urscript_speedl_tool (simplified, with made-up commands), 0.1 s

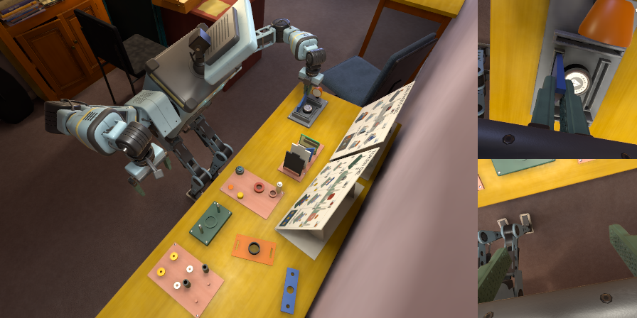R -283 779 453, 0 100 0, -58 0 -81, 110. L 340 1004 1099, -1 100 0, 81 1 -58, 7. Base. Camera 1112, -1 83 56, 100 1 0

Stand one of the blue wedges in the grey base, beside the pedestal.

right: speedl(in_tool([0.000, 0.000, 0.000, 0.00, 0.00, 0.00]), a=5)
right: rq_move(0)
left: speedl(in_tool([-0.001, -0.004, 0.024, 0.00, 0.00, 0.00]), a=5)
left: rq_move(255)
set_base([0.000, 0.000, 0.00])
